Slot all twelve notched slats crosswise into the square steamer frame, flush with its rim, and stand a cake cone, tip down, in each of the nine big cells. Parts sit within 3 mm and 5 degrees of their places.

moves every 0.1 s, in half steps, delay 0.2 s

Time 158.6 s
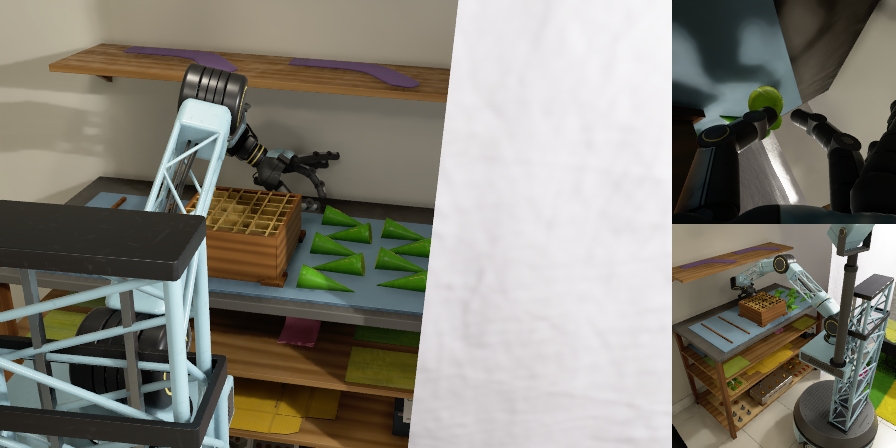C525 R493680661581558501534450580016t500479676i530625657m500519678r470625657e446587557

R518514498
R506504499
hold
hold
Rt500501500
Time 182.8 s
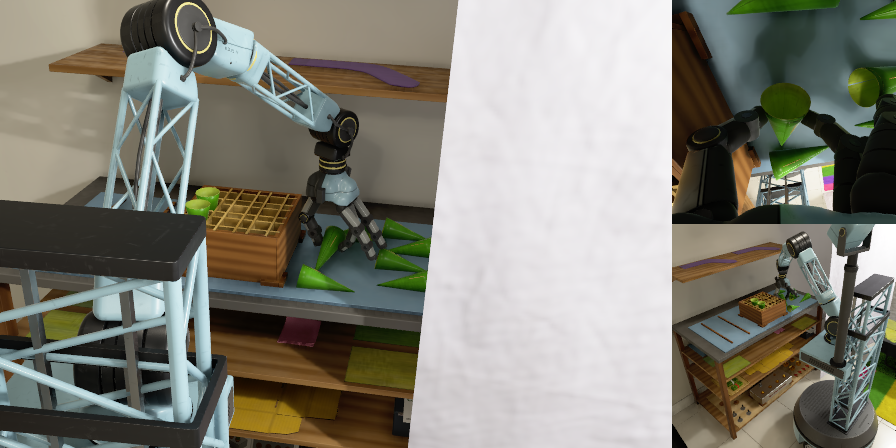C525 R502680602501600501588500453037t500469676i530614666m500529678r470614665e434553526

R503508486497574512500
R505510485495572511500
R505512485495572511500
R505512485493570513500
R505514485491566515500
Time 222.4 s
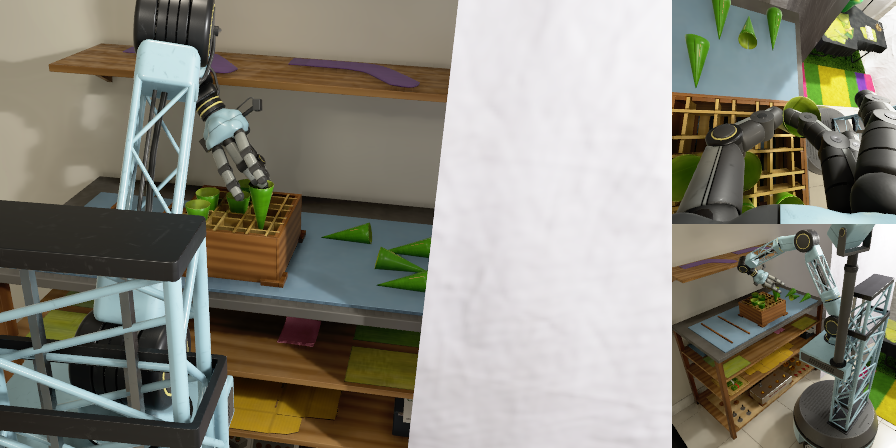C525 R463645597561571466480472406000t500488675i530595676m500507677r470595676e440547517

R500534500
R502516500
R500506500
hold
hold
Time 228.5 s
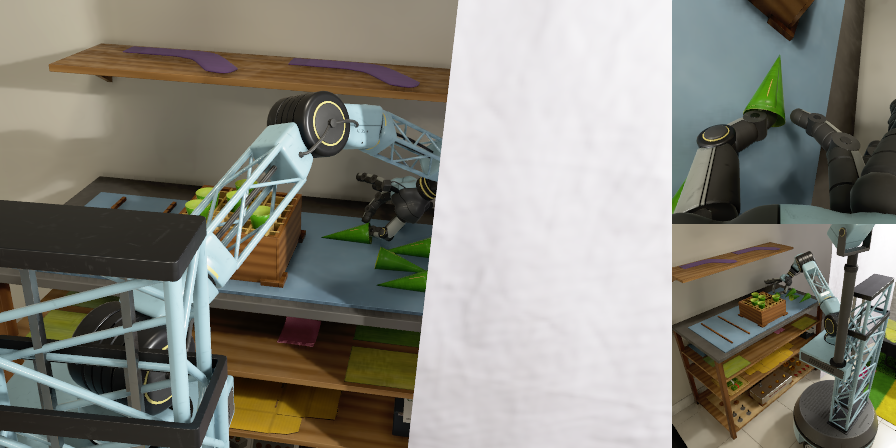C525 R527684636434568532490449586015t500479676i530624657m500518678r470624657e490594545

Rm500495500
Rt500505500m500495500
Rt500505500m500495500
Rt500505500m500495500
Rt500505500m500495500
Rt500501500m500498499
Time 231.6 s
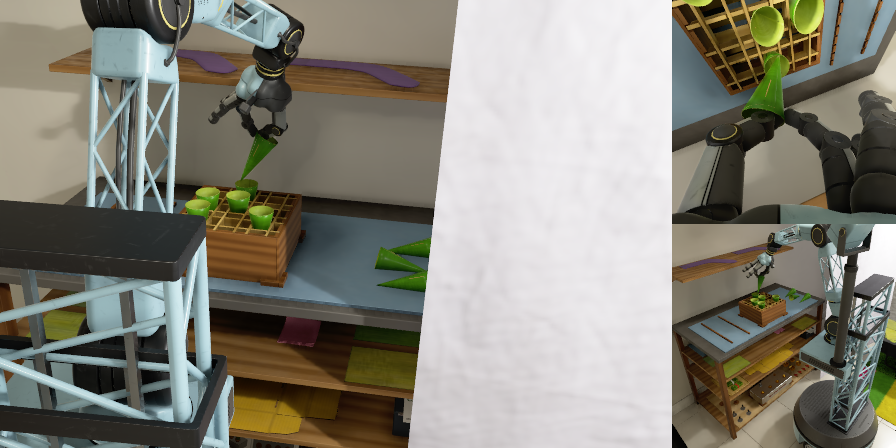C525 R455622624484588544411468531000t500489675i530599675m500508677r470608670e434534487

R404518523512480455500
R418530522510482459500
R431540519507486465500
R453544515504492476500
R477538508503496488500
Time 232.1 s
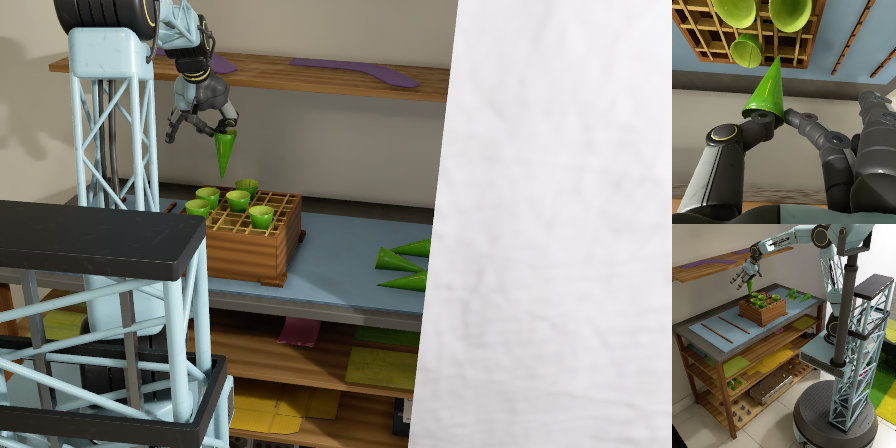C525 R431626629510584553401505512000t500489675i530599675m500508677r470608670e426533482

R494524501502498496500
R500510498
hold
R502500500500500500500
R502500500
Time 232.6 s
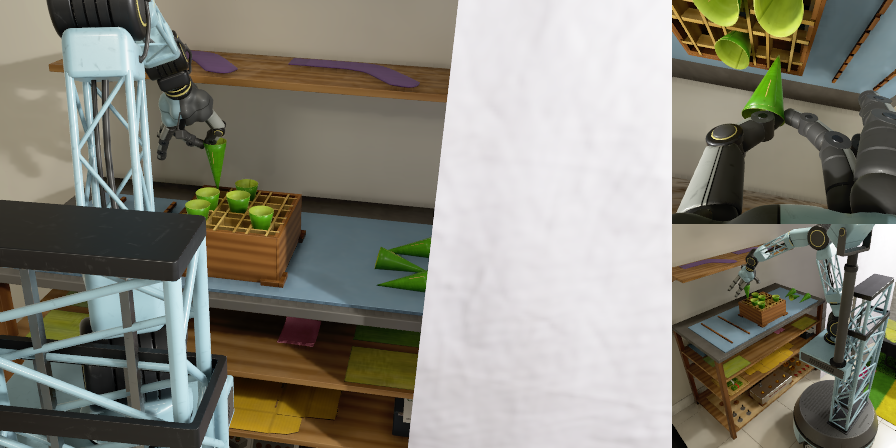C525 R426633631516582554401513509000t500489675i530599675m500508677r470608670e422534486

R502514500
R502536500
R504562500
R502580500500502502500
R502580500
R502570500
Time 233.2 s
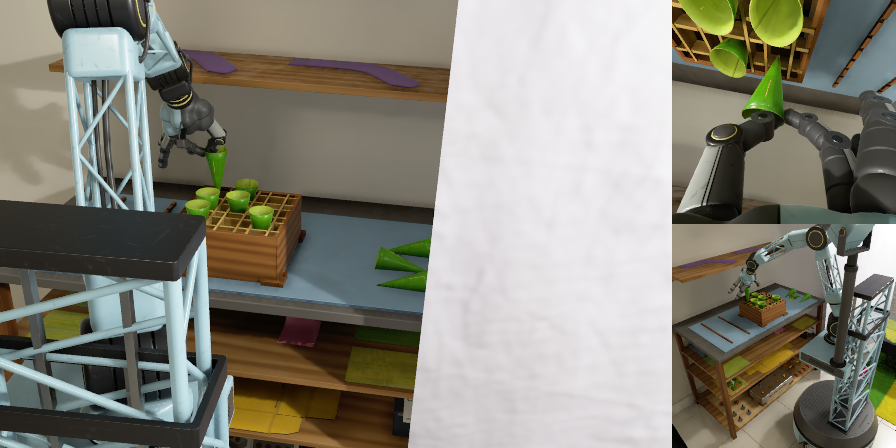C525 R426640631516583554401513509000t500489675i530599675m500508677r470608670e421535488

R502552498
R500536500
R498520500
hold
hold
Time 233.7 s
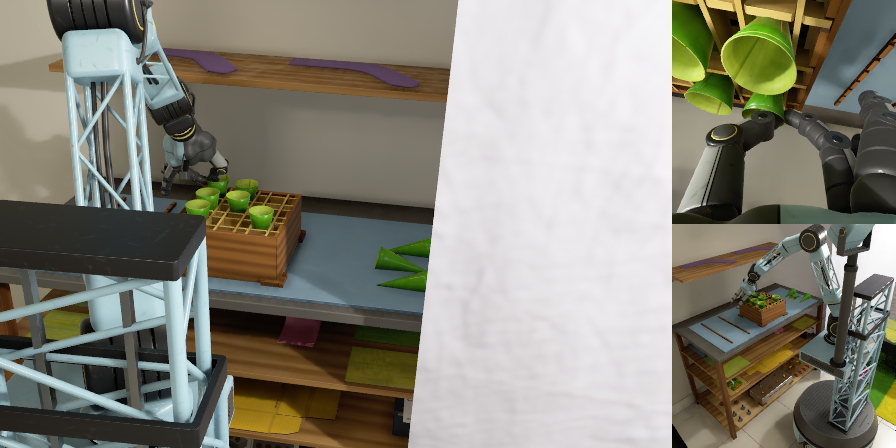C525 R427657631516582554401512510000t500489675i530599675m500508677r470608670e418538496

Ri500501499m500484493
Rt500505498i500500499m500493497
Rt500499500i500500501m500499500
Rm500501500
Rt500499500i500499501
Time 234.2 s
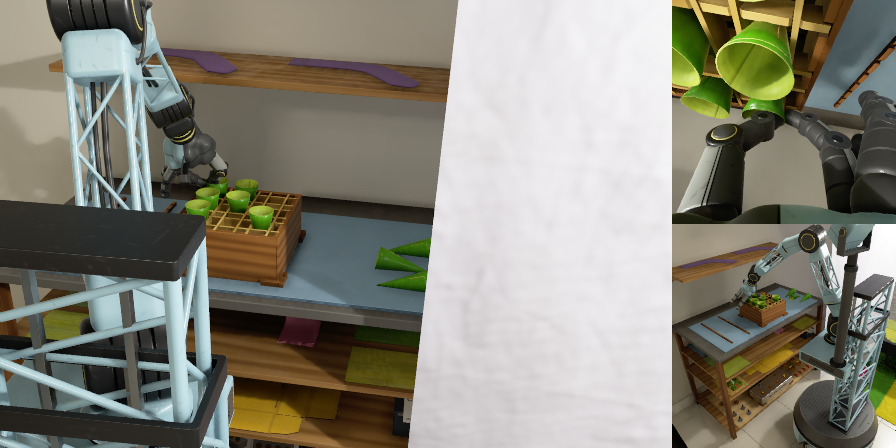C525 R426658631516583554401512510000t500489675i530599675m500508678r470608670e418538496

Rt500499500m500500499
Rt500498500i500499500m500501499
Rt500494500i500508495m500506500r500503498
Rt500488500i500524485m500512500r500508494
Rt500487501i500521487m500513501r500507495
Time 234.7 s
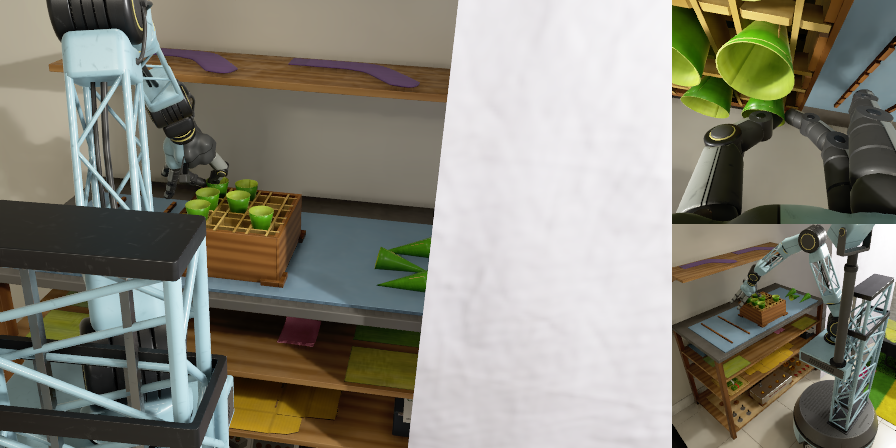C525 R426658631516583554401512510001t500486675i530593679m500510677r470608670e418538496

Rt500487501i500523484m500513501
Rt500488500i500515488m500512500r500511491
Rt500488500i500511491m500512500
Rt500491500i500505496r500509492
Ri500505496r500505496
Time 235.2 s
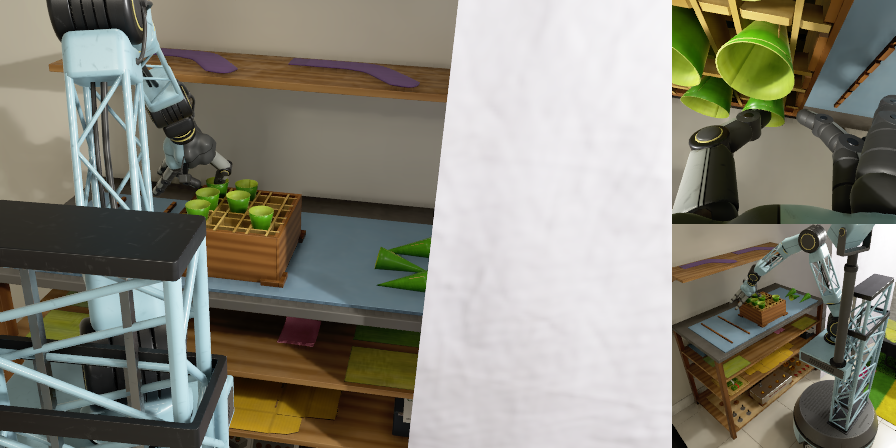C525 R426658631516583554401512510035t500470676i530619662m500528678r470618663e418538496

Ri500504496r500505496
Rm500501500
R502482500i500503497
R502456500i500505496
R524444496498508502500
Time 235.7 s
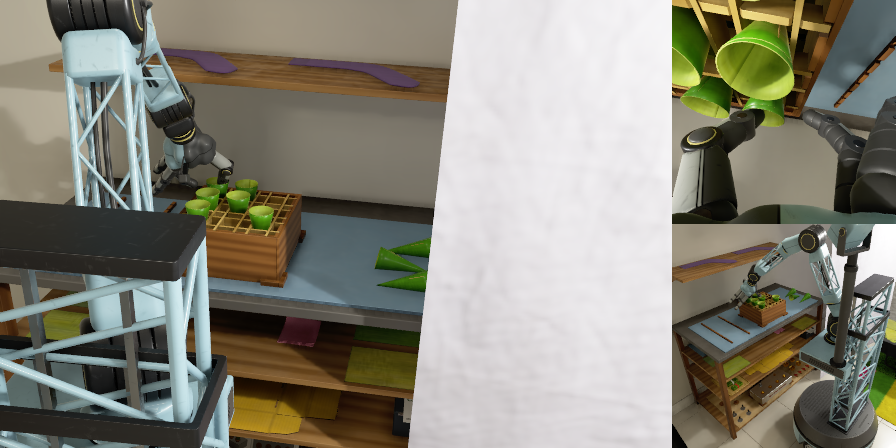C525 R426658631516583554401512510049t500463676i530621661m500535678r470623658e418538496

R556450495495520509500i500503497
R592468495493532513500
R616482493493540515500
R626496492491544513500
R630508490491546513500
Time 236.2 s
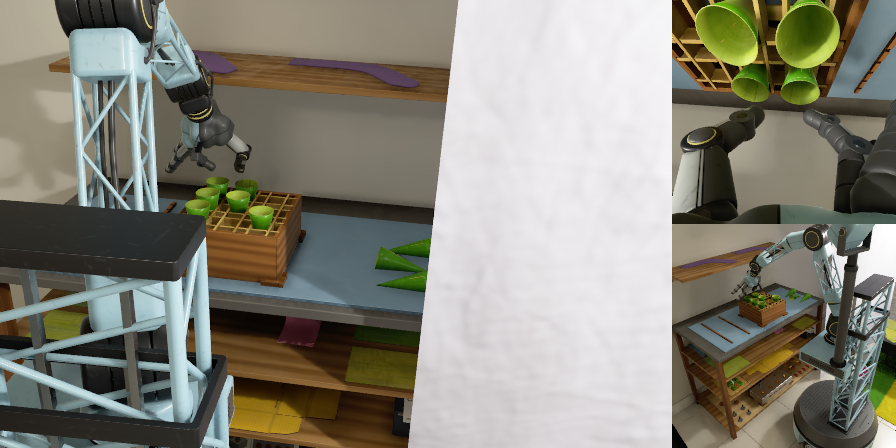C525 R441646630519585548404507526049t500463676i530625657m500535678r470623658e422536492

R629520488493546509500
R629526486493546507500
R623534484492544503500
R623540482492542501500
R623544482494542499500
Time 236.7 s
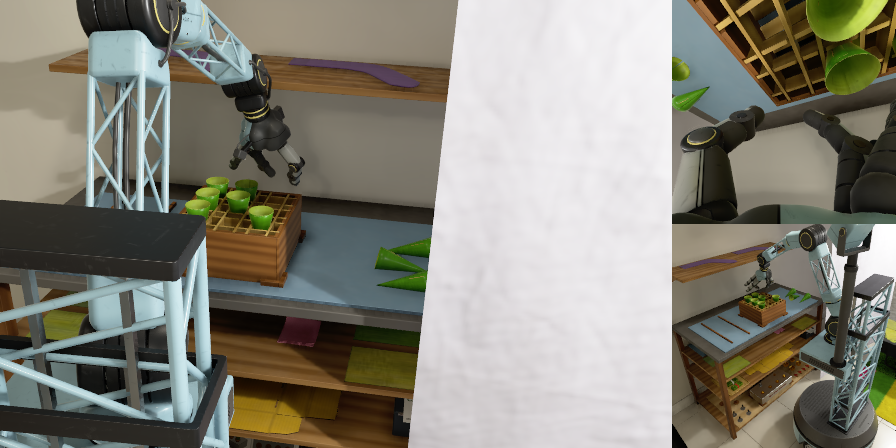C525 R475650626528591532423501563049t500463676i530625657m500535678r470623658e428539501

R621544480496542496500e506534566
R621544482498544496500e507538568
R619542485500544496500e513544571
R623540486500546496500
R625540486501548494500
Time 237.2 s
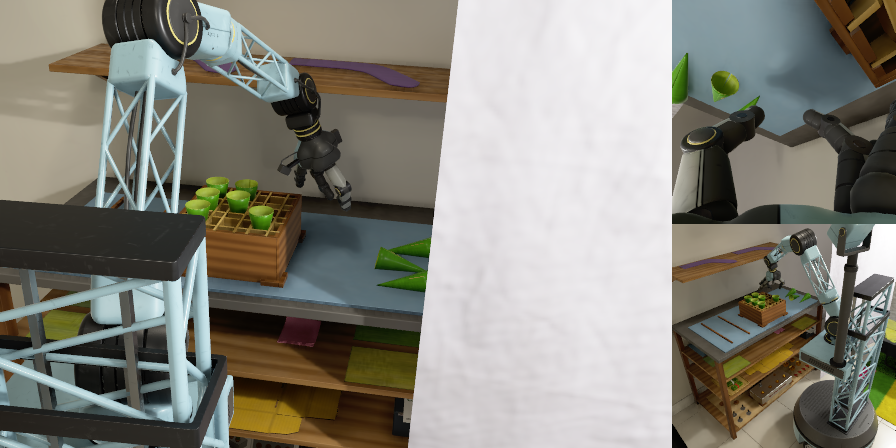C525 R508662621538591515454505588049t500463676i530625657m500535678r470623658e431547517

R623540488503548492500
R623538488505546491500
R611532489507542491500
R596528491507536491500
R570520493505528491500
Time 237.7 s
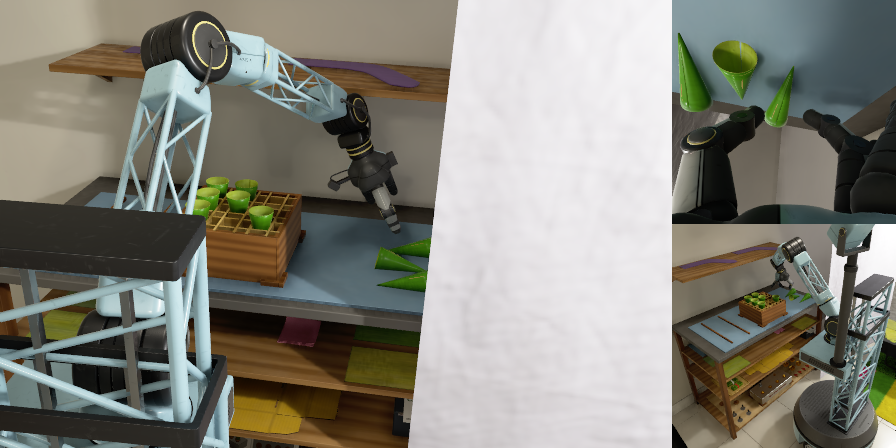C525 R541672617545589499496504600049t500463676i530625657m500535678r470623658e439562537

R546514496503518494500
R524506498502508496500
R508502499
hold
hold
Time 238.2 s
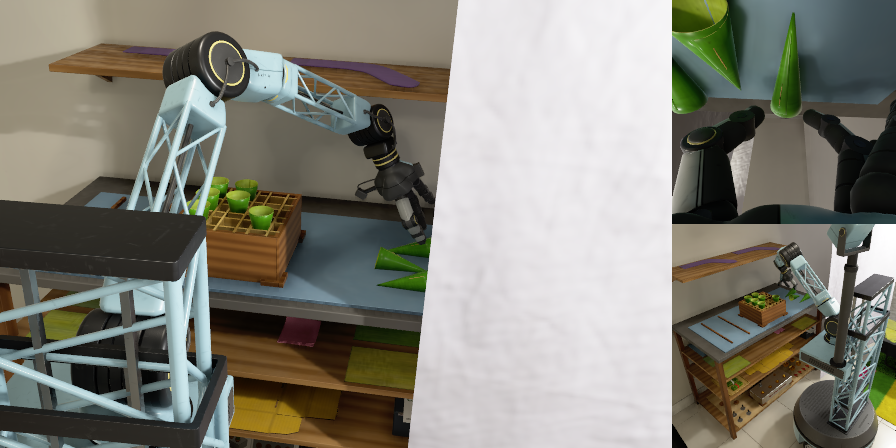C525 R555676615549587492515500599049t500463676i530625657m500535678r470623658e445572546

hold
hold
R498514504
R497530506
R497544506
R498546502
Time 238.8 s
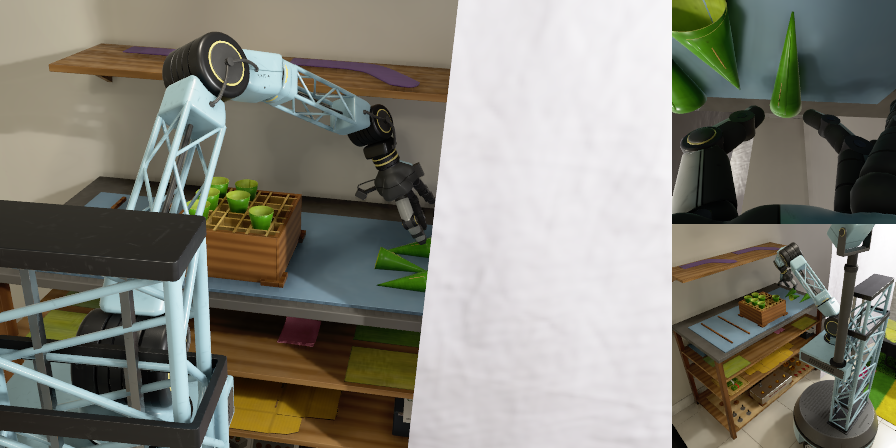C525 R555677616549587493515500599049t500463676i530625657m500535678r470623658e445572546

R500540500
R500526500
R500512498
hold
hold
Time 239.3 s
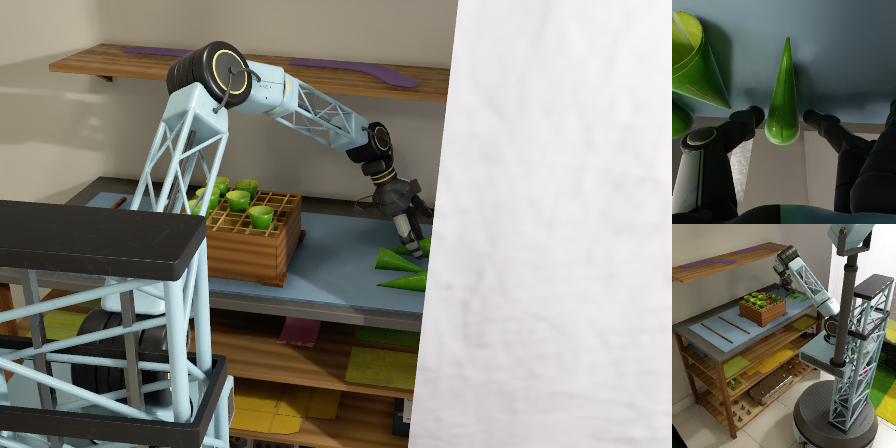C525 R555687617549587493515500599049t500463676i530625657m500535678r470623658e445577550

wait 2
Rt500502500m500498500
Rt500505500m500495500
Rt500509500m500491500
Rt500501500m500498500
Rt500503499i500497503m500496499r500499500
Rt500503499i500493506m500496499r500498502
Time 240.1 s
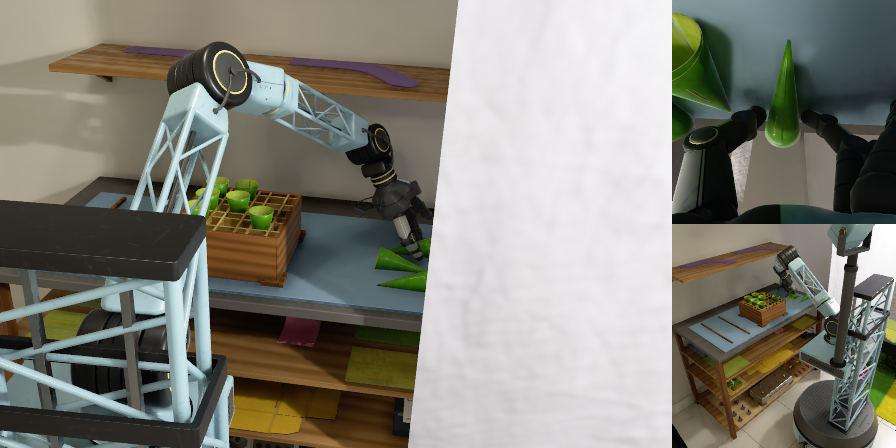C525 R555688616549587493515500599041t500467676i530625657m500531678r470623658e445577550

Ri500493506r500497502
Rr500499501
R498498502i500496503
R486488505500496500500i500496503r500501499
R471478509500488500500
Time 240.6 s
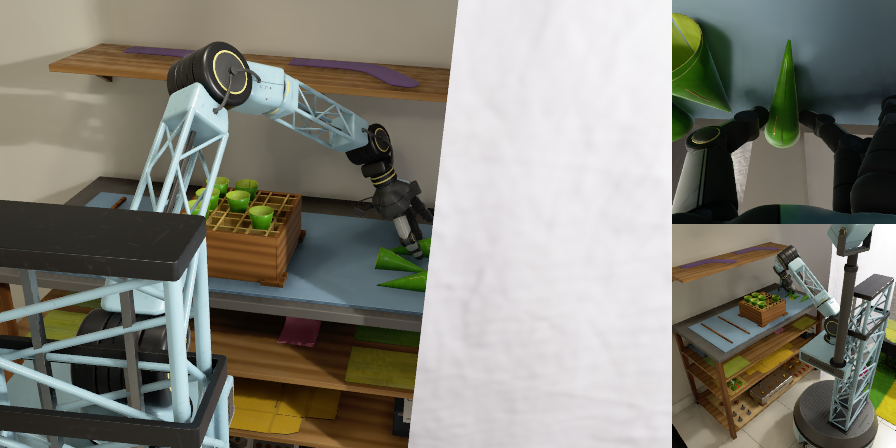C525 R555688616549587493515500599036t500469675i530618662m500528678r470617664e445577550

R439478516502476502500i500497502e465464473
R412486525500466502500r500499501e457456466
R396496530500458500500r500497502e456454462
R395500532500456500500r500498501e460458462
R400504528500460500500
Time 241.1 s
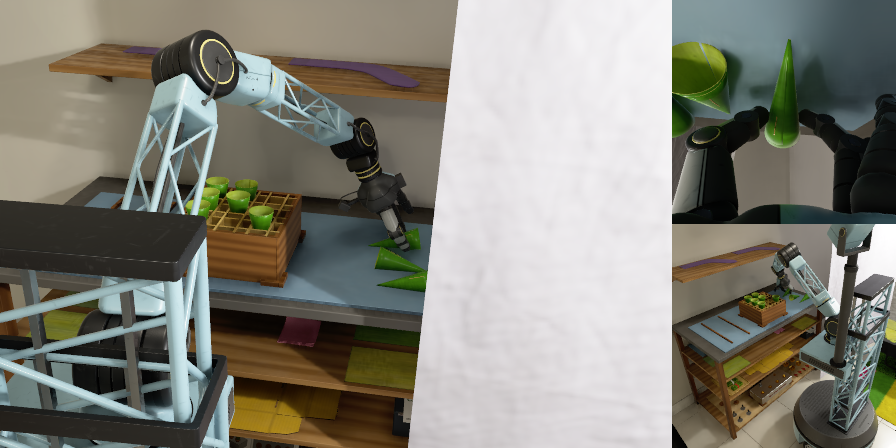C525 R543684620549587501498500600036t500469675i530613666m500528678r470618663e439570545

R414508524500466498500r500498501
R445516515500476498500
R473520509500488500500
R494514503
R500504500
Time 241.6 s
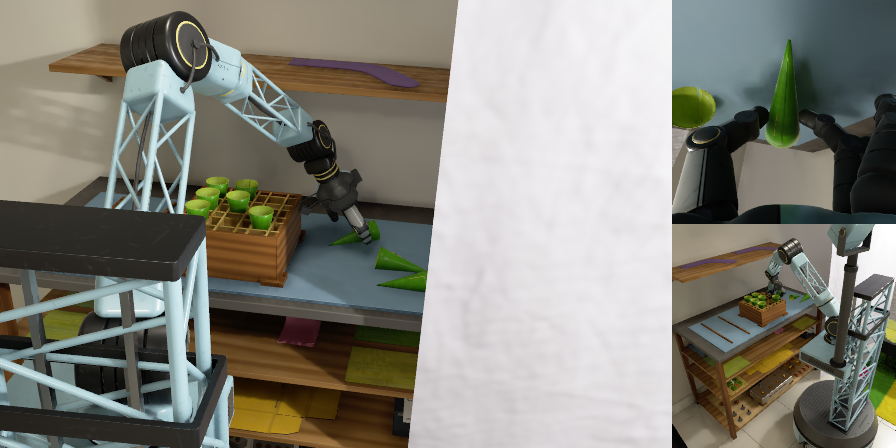C525 R520686627547587517466500594036t500469675i530613666m500528678r470614665e430562537

hold
hold
R500500500500498500500t500501500m500498500
Rm500499500
Rt500499500m500501500
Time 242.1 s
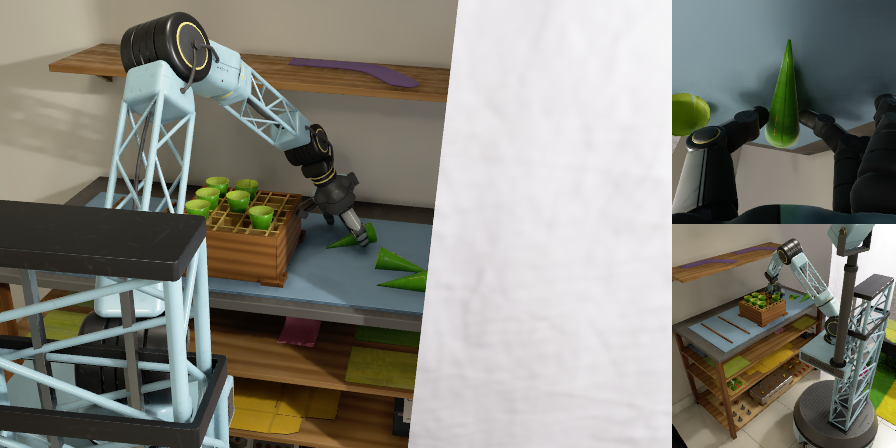C525 R519688628547587518464500593036t500469675i530613666m500528678r470613666e430563538

hold
Rt500499500m500501500
Rt500498500m500501500
Rt500496500m500503500
Rt500495500i500504497m500505500r500504497
Ri500507494r500507495
Ri500509493m500503500r500509493
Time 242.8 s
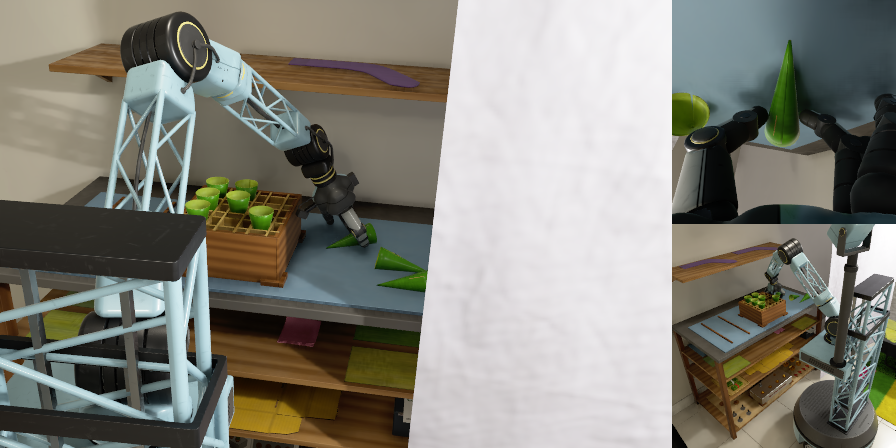C525 R519688628546587518463500593041t500467676i530613666m500531678r470613666e430562538

R500496500i500507494r500507494
R500474500t500499500i500505496r500505496
R500452500
R500446498
R502456498i500501499
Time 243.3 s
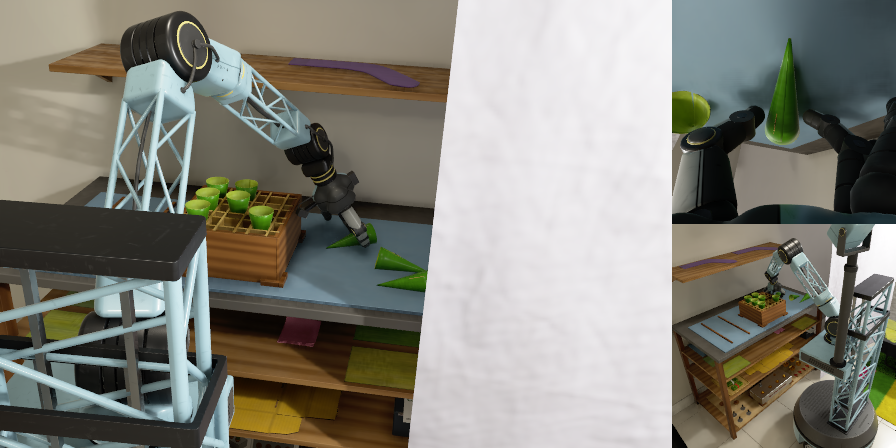C525 R519686628546587518463500593049t500463676i530622659m500535678r470623658e430562537

R502474500
hold
hold
hold
hold
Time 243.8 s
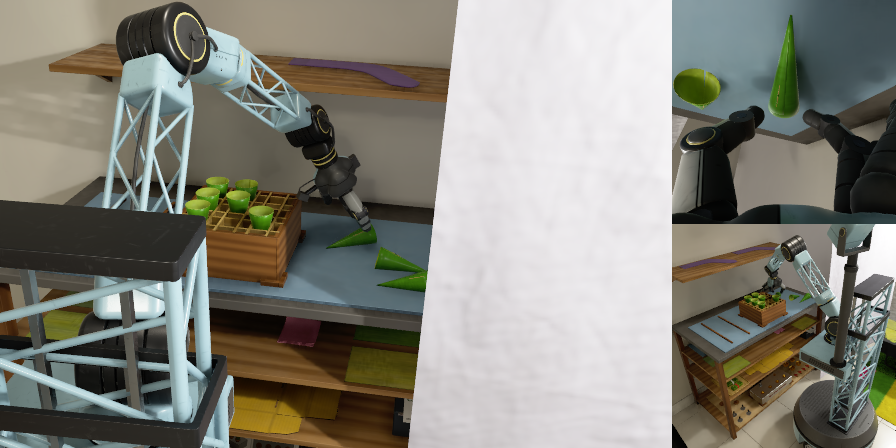C525 R519676628546587518463500593049t500463676i530624657m500535678r470625657e431558532

Re488504505
Re481508508
Re479508508
R502498500500500502500t500502500m500498500e488506505
R508494501499496510500t500505500m500494500e524494496
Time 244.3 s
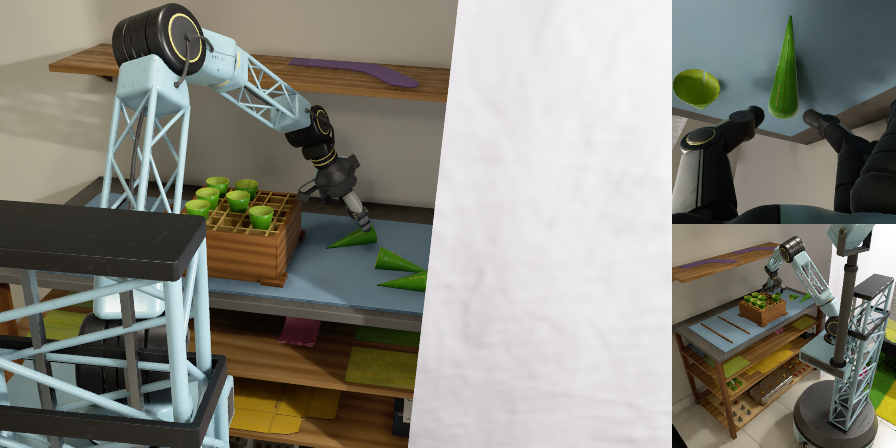C525 R519676628546587518463500593049t500463676i530624657m500535678r470625657e429559533

R514488501498492520500t500509500m500491500e559488486
R524484500497490528500t500511500m500489500e581488482
R526484501497486534500t500512500m500489500e587496488
R530486503498484540500t500501500m500498500e588506496
R536490503500480546500t500502500i500496504m500496499r500498502e591522509
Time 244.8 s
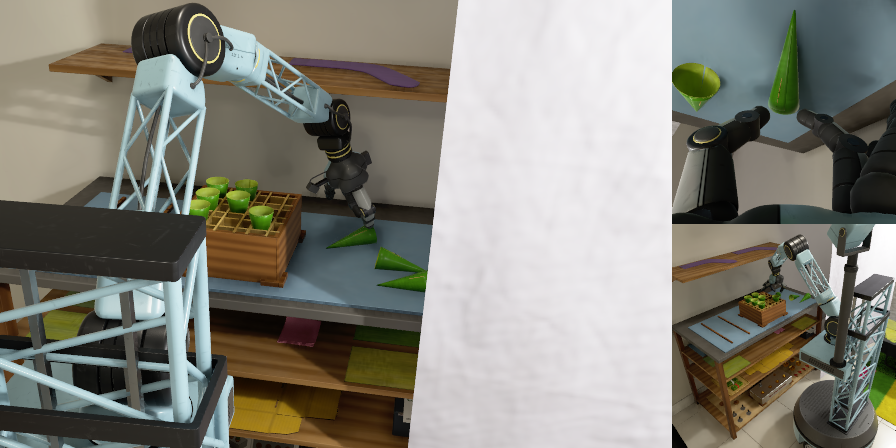C525 R522674628531593518458496591031t500471676i530624657m500525678r470625657e437558532

R538496502505478552500t500502500i500501500m500498500r500500499e594538519
R538502502511476555500t500505500m500496500e595552527
R537508505513476555500i500501499m500497500e596566537
R533514507511476553500t500501500r500503497e603582542
R523516512507476552500t500502499i500498501m500496499r500502498e610596538
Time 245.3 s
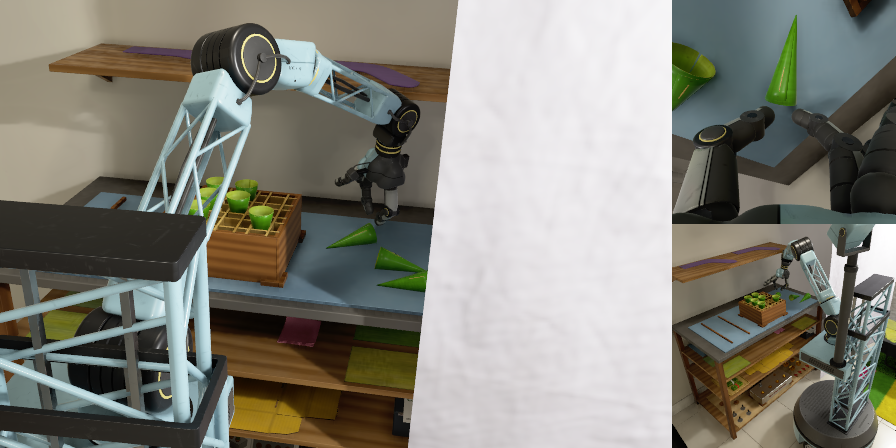C525 R530673629486596524448473581020t500477676i530624658m500520678r470621661e459565535

R513514515498476546500t500502500i500502498m500499500r500505496
R506510518494476541500i500502498m500497499r500504496
R500508520489478535500t500502500i500502498r500502498
R498506518489484529500t500501500i500505496m500501500r500504496
R497504514492488521500m500502501r500505496
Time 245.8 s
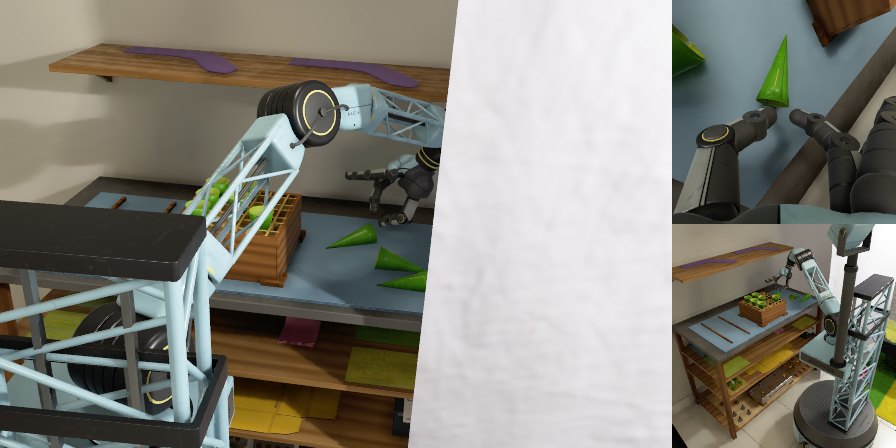C525 R533676633445582516447451570014t500479676i530620661m500517677r470620661e485589545

R497500506495492515500i500505496r500508493e530566515
R498500502497496508500i500504496r500505496
Ri500502498r500502498
hold
R500500498500500500500
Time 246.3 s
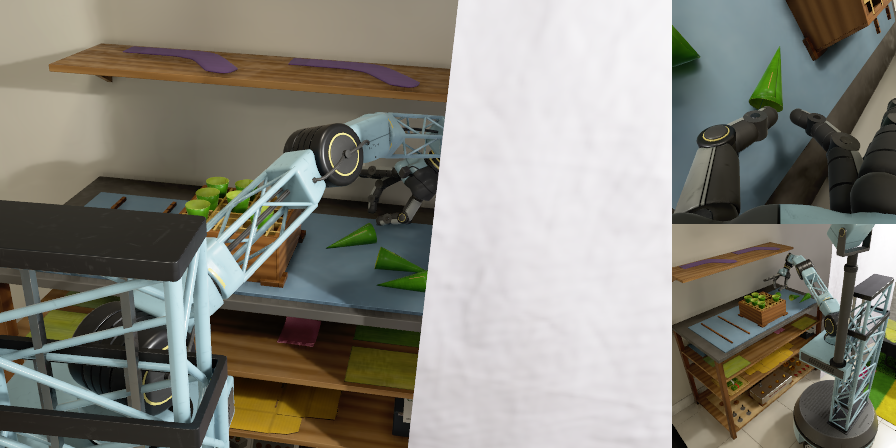C525 R532676635434575506448449569015t500480675i530624658m500518678r470625657e497610549

R494508501
R482522500
R474534500
R472534503
R478526502
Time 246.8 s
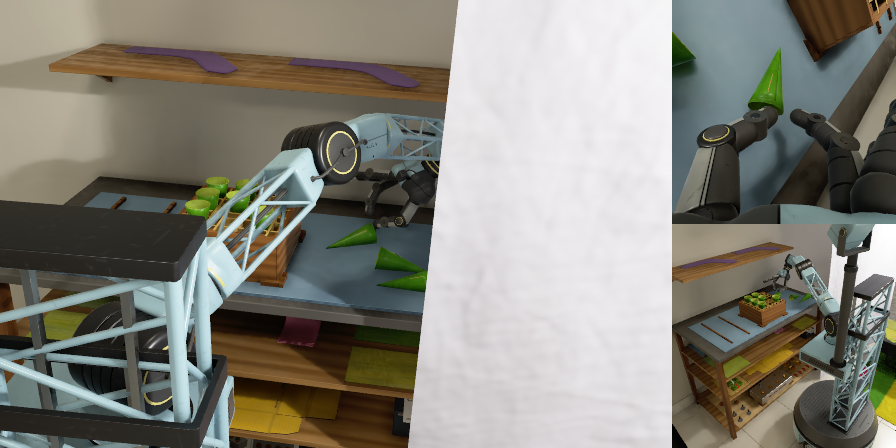C525 R529679635433574506448449569015t500480675i530624657m500518678r470625657e496609550

R488514501
hold
hold
hold
Rt500502500m500497500
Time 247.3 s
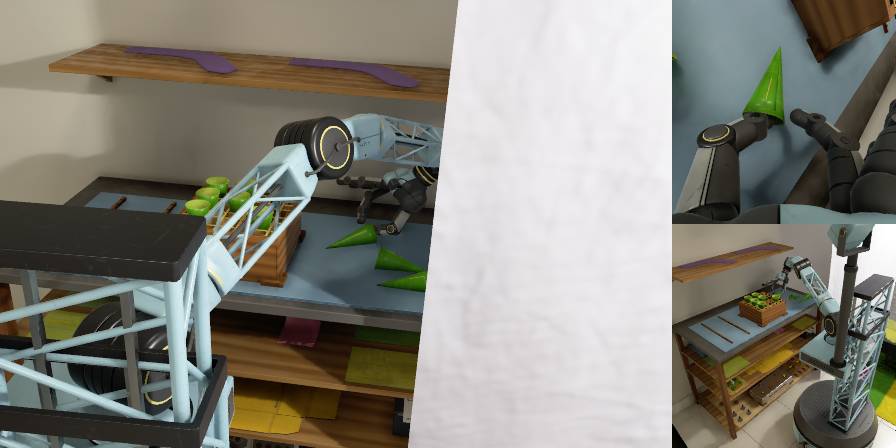C525 R526684635434575506448449569015t500480675i530624657m500518678r470625657e492607551

Rt500504500m500495500
hold
Rt500504500m500495500
Rt500504500m500495500
Rt500504500m500495500
Rt500504500m500495500
Rt500504501
